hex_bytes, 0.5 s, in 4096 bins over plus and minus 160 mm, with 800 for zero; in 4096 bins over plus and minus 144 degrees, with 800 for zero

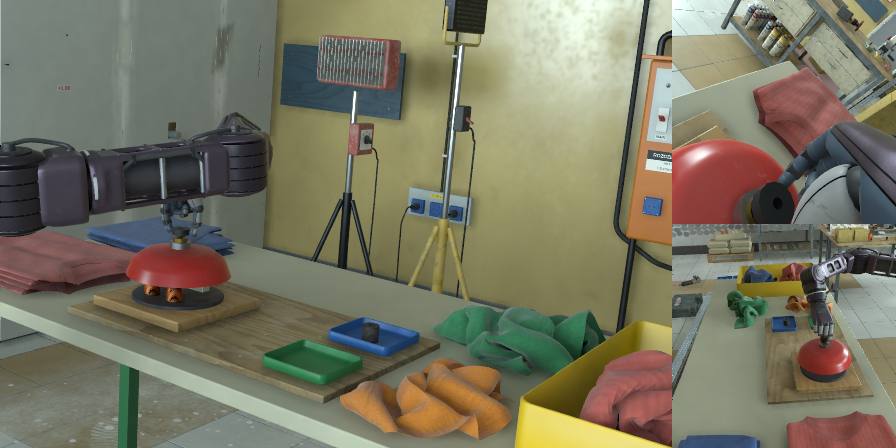R -248 347 1552, -1 100 0, -91 -1 42, 22, tips 12 15 104, 12 63 105, 6 36 62, -8 34 56, -18 33 50. Base. Camera 505, 2 20 98, 100 -7 0

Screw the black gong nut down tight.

8038007F78037FF705B97800800800800800800800800800800800800800800800800800800
